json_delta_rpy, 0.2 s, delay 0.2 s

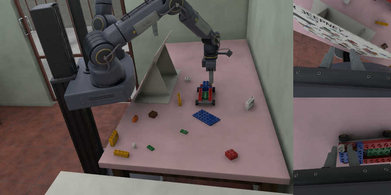R 567 -34 812, 1 0 -100, -34 -94 0, 23. L 322 138 1057, 0 0 -100, 0 -100 0, 36. Base. Camera 198 -1153 1417, 2 87 -50, 99 -10 -14

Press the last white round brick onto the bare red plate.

{"right": {"position": {"x": -19.3, "y": -44.4, "z": 6.0}, "rotation": {"roll": 0.2, "pitch": 0.3, "yaw": 0.0}, "grip": 0.34}}
